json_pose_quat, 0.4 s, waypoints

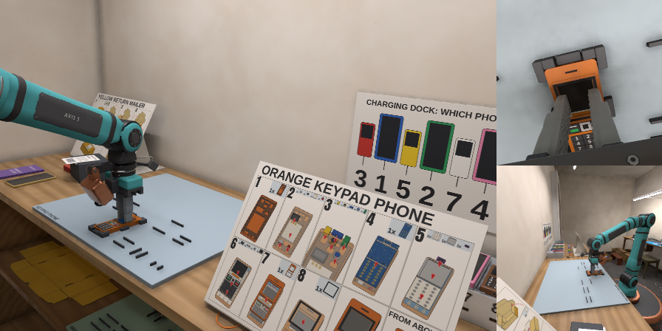R 502 91 38, 0 0 -100, -6 -100 0, 21. Base. Camera -113 -776 496, 77 57 -28, 61 -79 5
{"arm": {"position": [0.502, 0.091, 0.038], "rotation": [0.001, -1.000, 0.029, 0.000], "gripper": 0.021}, "base": [0.000, 0.000, 0.000]}

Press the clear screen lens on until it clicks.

{"arm": {"position": [0.503, 0.092, 0.041], "rotation": [0.001, -1.000, 0.029, 0.001]}}
